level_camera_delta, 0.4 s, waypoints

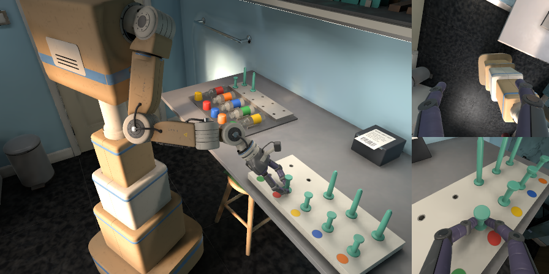R 217 627 628, 69 69 -23, -30 -2 -95, 12, tips 0 -13 145, 0 16 147. L -395 471 1353, 0 100 0, 79 0 -61, 126, tips 0 75 146, 0 -74 147. Base. Camera 671, -2 57 82, 100 4 0

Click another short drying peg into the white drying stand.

R500495499500500503488t500502499i500491496 L503499498500500500500 B500500500
